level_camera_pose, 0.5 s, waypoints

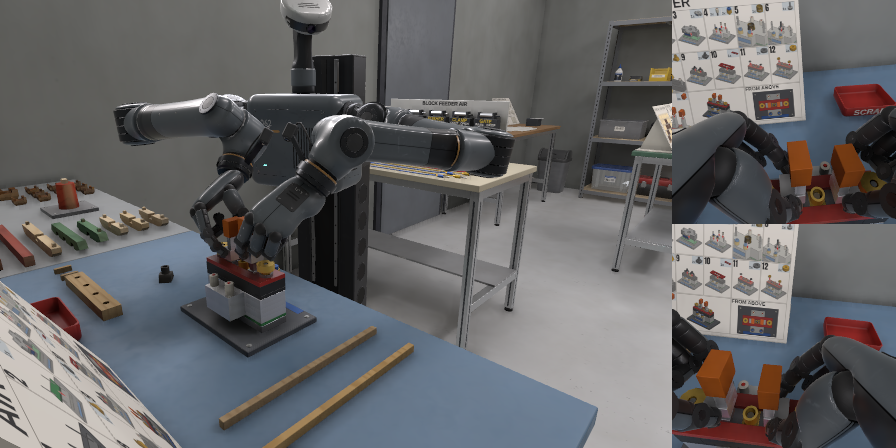R -178 256 677, 36 86 -37, -82 10 -56, 8, tips 17 30 123, 25 63 124, 6 45 64, -14 42 56. L -126 245 628, -39 86 33, 50 -11 86, 8, tips 16 -29 123, 25 -62 125, 6 -45 63, -14 -43 56. Base. Camera 375, 0 30 95, 100 0 0
R456564419536586463418510444008t500500500i500500500m500500500r500500500 L468561407461586533550489586008t500500500i500500500m500500500r500500500 B500500500

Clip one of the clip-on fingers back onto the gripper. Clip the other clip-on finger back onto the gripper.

R456565419537586463418511444000t506524491i498476489 L468564407461586533550490586000t506475491i498524490
